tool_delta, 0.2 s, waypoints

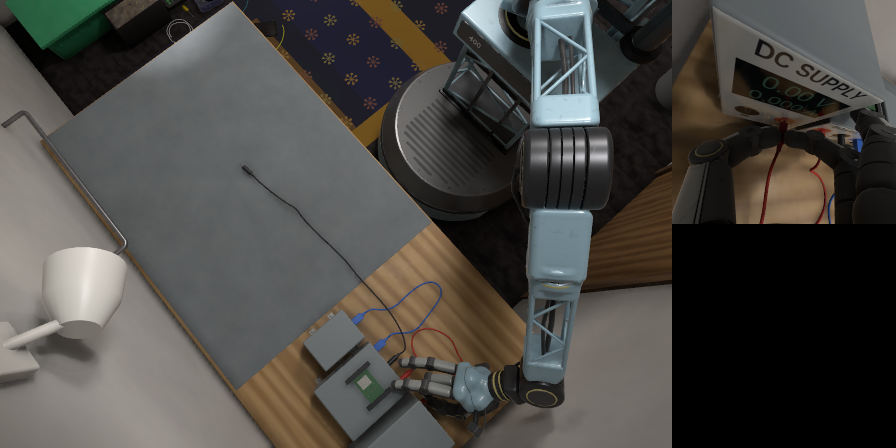R 216 1157 -182, -68 70 -24, -65 -42 64, 3, tips 0 -16 161, 30 95 176, 0 10 158, -30 94 176. Camera 1207, 0 98 20, 100 0 0

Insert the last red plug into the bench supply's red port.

R501500501500500500497t500499500i500500500m500499501r500500500
